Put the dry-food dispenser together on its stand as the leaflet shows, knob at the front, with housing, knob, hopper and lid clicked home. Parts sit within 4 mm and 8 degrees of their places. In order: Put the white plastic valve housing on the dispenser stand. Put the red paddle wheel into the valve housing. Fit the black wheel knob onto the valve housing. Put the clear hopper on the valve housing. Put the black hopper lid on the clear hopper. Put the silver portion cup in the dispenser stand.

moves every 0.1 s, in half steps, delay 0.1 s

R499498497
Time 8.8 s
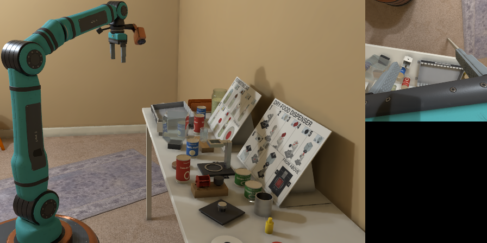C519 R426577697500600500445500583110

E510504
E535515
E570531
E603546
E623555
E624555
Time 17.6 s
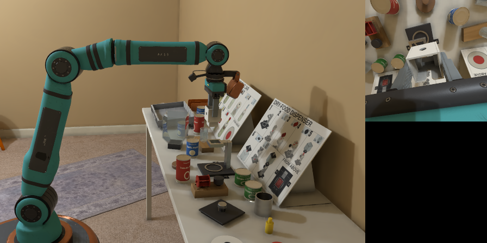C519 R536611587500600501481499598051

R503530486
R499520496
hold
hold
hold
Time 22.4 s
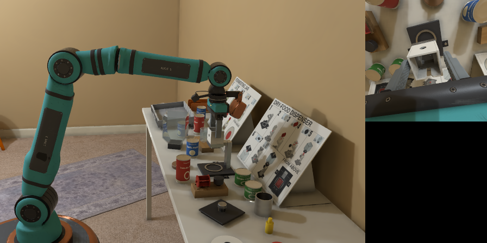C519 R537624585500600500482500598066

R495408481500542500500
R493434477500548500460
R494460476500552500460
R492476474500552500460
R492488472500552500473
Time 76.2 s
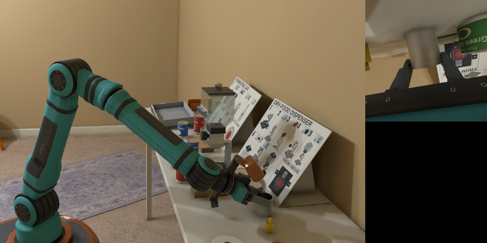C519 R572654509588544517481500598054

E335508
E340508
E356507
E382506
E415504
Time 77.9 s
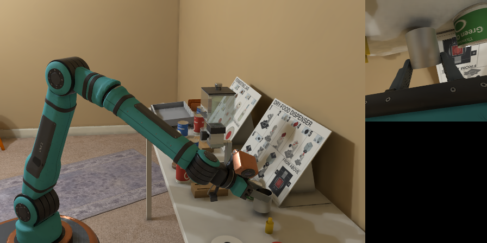C519 R569646512587548512486500599054

R427408578498524510500
R419416587499524508500
R414424594500522506500
R410432599501520504500
R407440602501518504500
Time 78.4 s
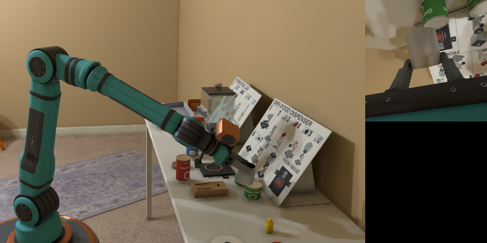C519 R556631527585553500500500600054

R404448601500518502500
R405456601500516502500
R404466601500514502500
R403476603502512502500
R400488604502510500500
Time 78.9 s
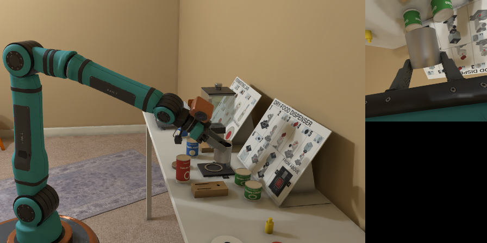C519 R536623549583554490512500599054

R400498607500508500500
R403512609500506498500
R411526606
R424540600500506500500
R441554593502508500500
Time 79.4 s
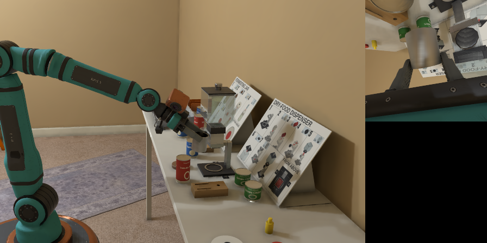C519 R518625569583554486517500599054

R466568583500510500500
R492580570500512500500
R523582554500514498500
R546576538500516496500
R543554523
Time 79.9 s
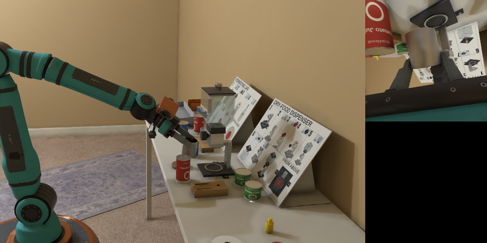C519 R517640582582553478525501597054

hold
R508508503
hold
hold
hold
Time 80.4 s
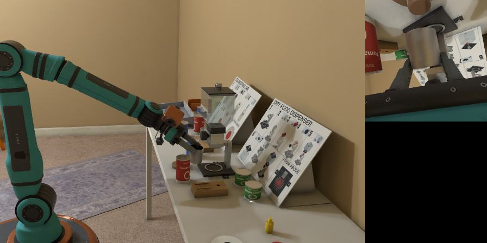C519 R521644584582553476528500596054

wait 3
R498498498
hold
hold
R498498500
hold
hold
R528510504500504496500
R557522506497506492500
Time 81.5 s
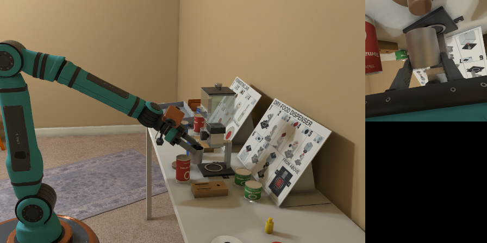C519 R522645584582552476529500596054

R583532508497508488500
R589530506497506486500
R575518503497506486500
R557510502497504488500
R532506500
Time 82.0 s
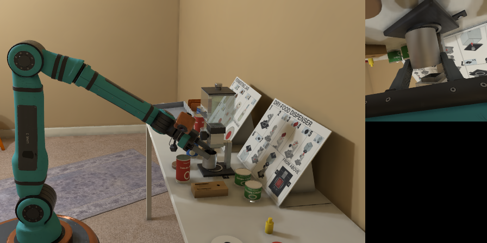C519 R537650585584545471533500595054

R514502500
R504504499
R500508500
R500508500
hold
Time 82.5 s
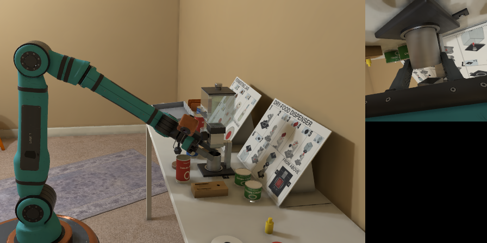C519 R539652585585544470533500594054

R498500500
hold
hold
R498498500500500500510
R498498500500500500509
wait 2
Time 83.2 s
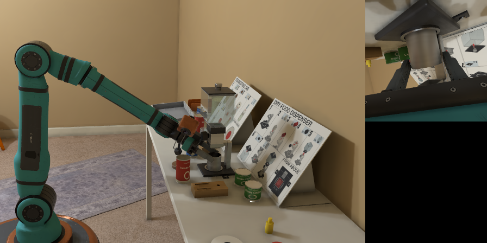C519 R539652585585544470533500594063

R492490503
R483478506502498502500
R467462508503496506500
R453446510503494508500
R436434508503492510500
R420426501503490510500
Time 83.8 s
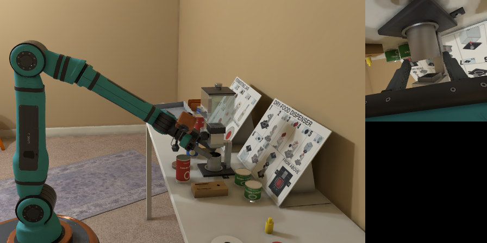C519 R534647586584546473531500595063

R405424492503488510500
R394424481503488510500
R390428476503488508500
R390432472502488508500
R409444477500488506500
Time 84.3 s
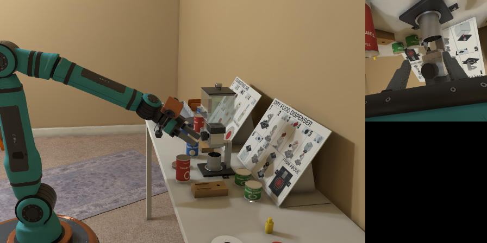C519 R516633583583552480524500597063

R442462485500492504500
R472482494
hold
hold
hold
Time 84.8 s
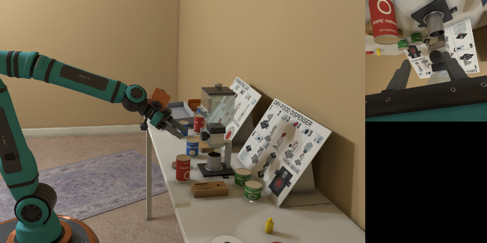C519 R507627581582554483520500598063

hold
hold
hold
hold
hold
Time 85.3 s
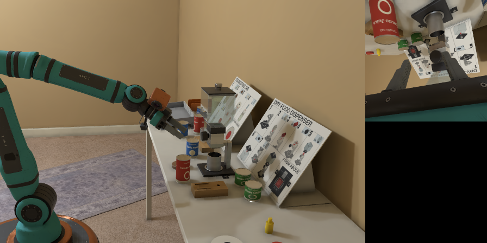C519 R506627581582554483520500598063

hold
hold
hold
hold
hold
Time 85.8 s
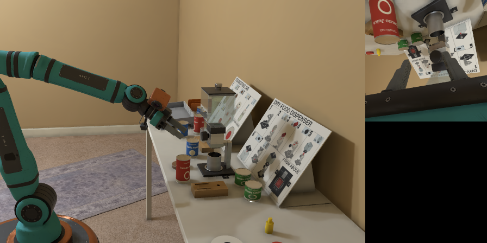C519 R506627581582554483520500598063

done
